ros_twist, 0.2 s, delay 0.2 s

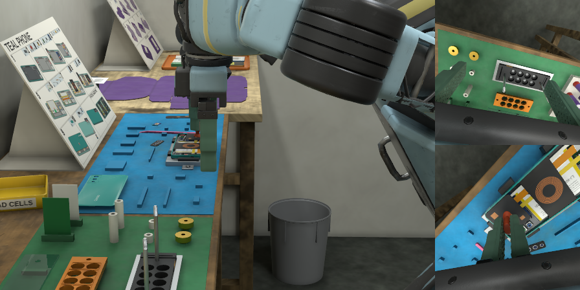R 453 -360 51, 1 -1 -100, 50 86 -1, 9. L 396 238 182, 1 -1 -100, -4 100 -1, 110. Base. Camera 346 1180 477, 4 -95 -29, -100 -4 0

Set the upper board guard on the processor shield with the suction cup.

right_twist: {linear: {x: -0.001, y: -0.003, z: -0.032}, angular: {x: 0.02, y: -0.02, z: 0.00}}
right_gripper: {position: 0.000}
left_twist: {linear: {x: 0.000, y: 0.000, z: 0.000}, angular: {x: 0.00, y: 0.00, z: 0.00}}
left_gripper: {position: 0.110}
cmd_vel: {linear: {x: 0.000, y: 0.000}, angular: {z: 0.00}}
